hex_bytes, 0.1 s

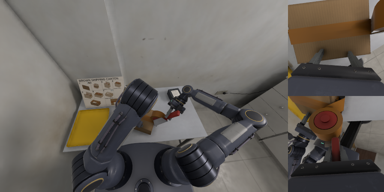R 168 622 292, -57 58 -58, 81 52 -28, 22. L -54 749 302, 14 97 22, 85 0 -53, 80. Base. Camera 868, 0 79 61, 100 0 0

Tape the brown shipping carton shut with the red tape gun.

7AE8637BC800800800FFF7FF8077FD800800800454800800800
